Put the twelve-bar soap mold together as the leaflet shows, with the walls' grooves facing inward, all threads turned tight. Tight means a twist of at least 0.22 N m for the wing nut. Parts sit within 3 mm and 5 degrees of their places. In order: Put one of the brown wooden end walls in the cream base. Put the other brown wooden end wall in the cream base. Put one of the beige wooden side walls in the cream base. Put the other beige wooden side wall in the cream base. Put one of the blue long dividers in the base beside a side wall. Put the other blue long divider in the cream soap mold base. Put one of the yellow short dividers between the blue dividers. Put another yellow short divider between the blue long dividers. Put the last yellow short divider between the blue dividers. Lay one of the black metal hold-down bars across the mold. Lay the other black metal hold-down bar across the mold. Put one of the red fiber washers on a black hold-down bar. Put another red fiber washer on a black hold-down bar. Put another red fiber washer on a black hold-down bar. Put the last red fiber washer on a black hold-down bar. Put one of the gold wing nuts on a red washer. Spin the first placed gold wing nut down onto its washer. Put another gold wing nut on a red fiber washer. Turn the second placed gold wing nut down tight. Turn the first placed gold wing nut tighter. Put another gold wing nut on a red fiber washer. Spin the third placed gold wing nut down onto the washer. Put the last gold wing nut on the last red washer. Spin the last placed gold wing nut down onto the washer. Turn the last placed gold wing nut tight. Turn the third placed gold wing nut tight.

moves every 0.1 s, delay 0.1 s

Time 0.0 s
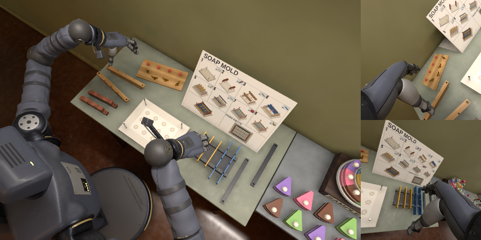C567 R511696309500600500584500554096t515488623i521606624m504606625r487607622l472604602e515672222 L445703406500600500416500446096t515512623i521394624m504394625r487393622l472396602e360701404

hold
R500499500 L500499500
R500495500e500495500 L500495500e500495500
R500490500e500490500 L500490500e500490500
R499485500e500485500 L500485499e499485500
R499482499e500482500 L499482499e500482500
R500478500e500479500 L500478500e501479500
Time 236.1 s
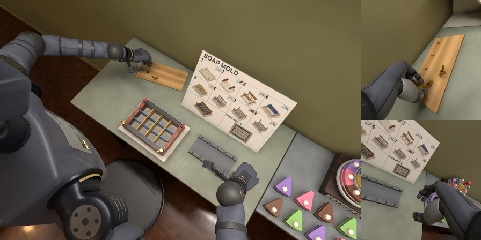C567 R555713288499600500574500567036t515521625i524572626m506572626r490540566l479539559e524635197 L461756430506600503416507446007t515469624i515439626m506456574r490460566l479461559e364678401

L500501500t500496500i501507500
Lt500496500i501507500
Lt500495500i501506499
Lt500495500
Lt500499499
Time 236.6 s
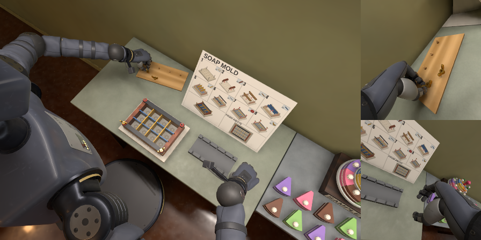C567 R555713288499600500574500567036t515521625i524572626m506572626r490540566l479539559e524635197 L461756430506600503416507446000t515464625i517448626m506456574r490460566l479461559e365679401

Lt501494498i501505499m500500499
Lt501490496i501509497m500500497r500500497l500500498
Lt501486496i501511496
Lt501488496m500500497r500500497l501500497
Lt502488496m500500497r500500497l501499497
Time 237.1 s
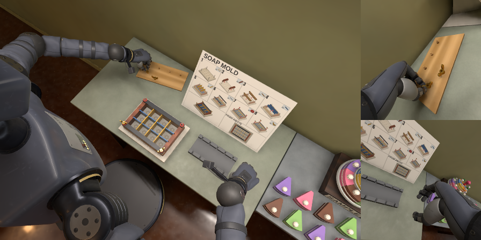C567 R555713288499600500574500567036t515521625i524572626m506572626r490540566l479539559e524635197 L461756430506600503416507446000t515463624i517450625m506456571r490460563l479461557e365679401

Li502511496m500500497
L500499500m500500497r500500497l500500498
L500493499m500500497r500499497l500500498
L501485498
L506473491m500500497r500499497l500499498
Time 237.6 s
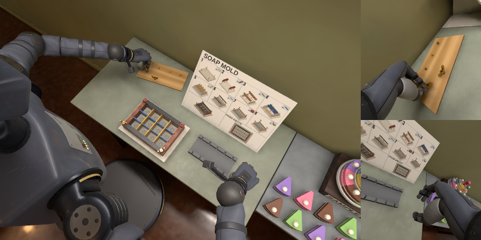C567 R555713288499600500574500567036t515521625i524572626m506572626r490540566l479539559e524635197 L461754429506600504416507446000t515463624i517450625m506456567r490459559l479460554e364679401

L511464481499502500500e499488508
L518462470499511500500m500500497r500499498l500499498
L522466462500521501500
L525471458500527500500
L526476457500530500500m500499499r499499499l500499499
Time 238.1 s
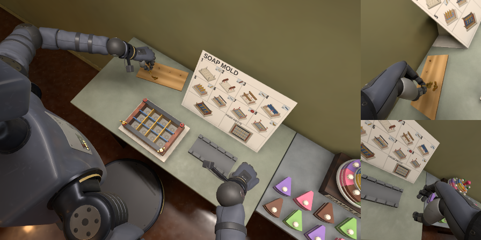C567 R555713288499600500574500567036t515521625i524572626m506572626r490540566l479539559e524635197 L469737415506600502407506465000t515463624i517450625m506456563r490458557l478459551e365673405

L526481455499531500500
L527483454499532500500
L526486455499533500500
L527488456499534500500
L527491456500534500500
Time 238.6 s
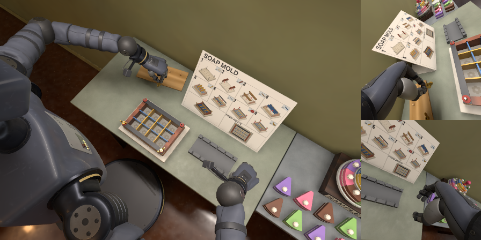C567 R555713288499600500574500567036t515521625i524572626m506572626r490540566l479539559e524635197 L485727389506600497404506528000t515463624i517450625m506455563r489457556l478458551e382670410

L526493455500534500500
L525495456499534500500
L525497457499534500500
L526500457500534499500
L525503458500534499500
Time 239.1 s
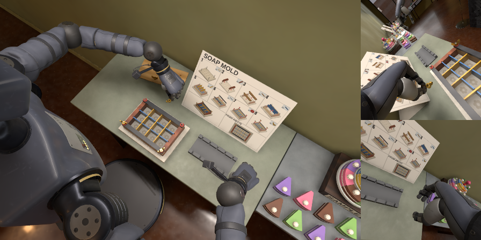C567 R555713288499600500574500567036t515521625i524572626m506572626r490540566l479539559e524635197 L498725368503600494434507575000t515463624i517450625m506455563r489457556l478458551e402672407

L523507460500534500500e556501475
L521509464500533500500e554499471
L517513472500528500500e545500470
L512516480500521500500
L506516489500511499500
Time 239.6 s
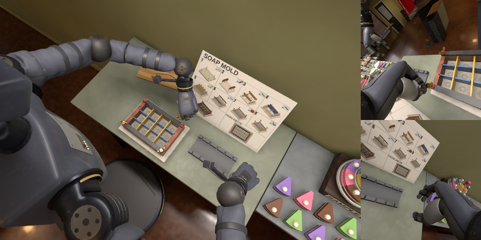C567 R556713288499600500574500567036t515521625i524572626m506572626r490540566l479539559e524635197 L509730350500600493486507599000t515463624i517450625m506455563r489457556l478458551e431673393

L502513496500504499500
L499508500
Lt503488496
hold
hold
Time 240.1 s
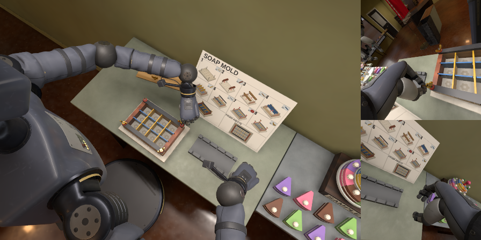C567 R555713288499600500574500567036t515521625i524572626m506572626r490540566l479539559e524635197 L510734348500600493492507599000t515463624i517450625m506455563r489457556l478458551e436675388

L501501499
L501502499
L501502498
L501503497
L500503497
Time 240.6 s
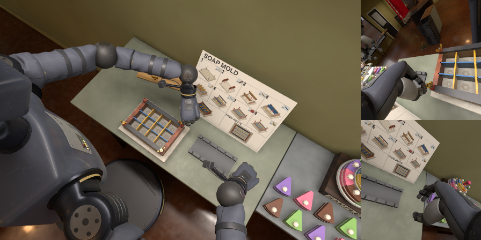C567 R555713288499600500574500567036t515521625i524572626m506572626r490540566l479539559e524635197 L510735347500600493492507599000t515464624i517450625m506455563r489457556l478458551e436675387

L500503499
L500503500
L500504500
hold
hold
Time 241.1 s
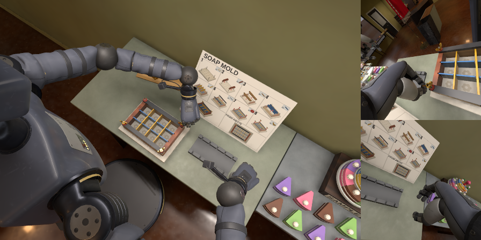C567 R555713288499600500574500567036t515521625i524572626m506572626r490540566l479539559e524635197 L510737346500600493492507599000t515464624i517450625m506455563r489457556l478458551e436676386

hold
L500501500i502510497
L500502500
L500504500
L500505500
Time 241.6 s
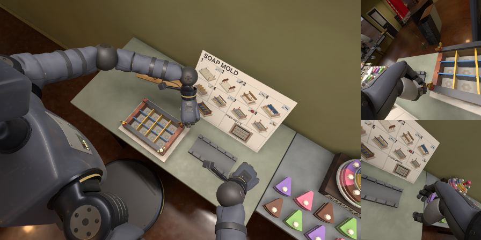C567 R555713288499600500574500567036t515521625i524572626m506572626r490540566l479539559e524635197 L510738346500600493492507599000t516464624i518450625m506455563r489457556l478458551e436676386

L500504500
L501503500
hold
hold
L501501500t502490497i500507498
Lt501497499i500502499
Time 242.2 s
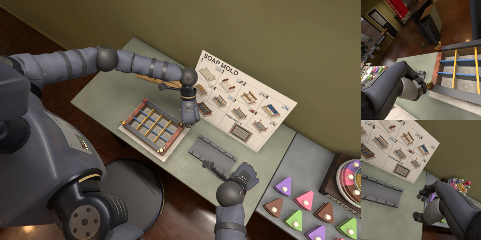C567 R555713288499600500574500567036t515521625i524572626m506572626r490540566l479539559e524635197 L510739346500600493492507599000t516464624i518450625m506455563r489457556l478458551e437677385

L500501502497500500500t500501500i500499500
L499502504494500500500t500502500i501498501
L498504506492500499500t500504500i500498501
L497504507491500499500t500505500i500497501
L496504508490500499500t499512500i498483500m500501505r500500503l501502503
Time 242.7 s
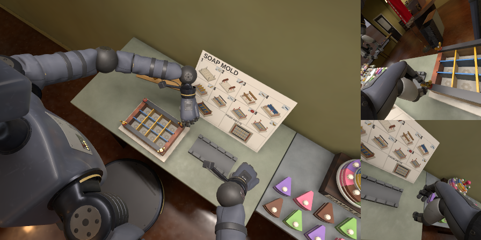C567 R555713287499600500574500567036t515521625i524572626m506572626r490540566l479539559e524635197 L510740348501598482492518598003t516467624i518444627m506455563r489457556l478458551e435679385

L496503507491499499500t499516500i497476498m500501506r500501504l500501503
L492502504494499500500t499512500i496474495m500500506r500502507l501502506
L489501501497500500500t500504500i498490497m500502504r500501504l500501503
L488500501t500498500i500502500m500500506r500500504l501502504
L489499502i501508502r500500502l501501503
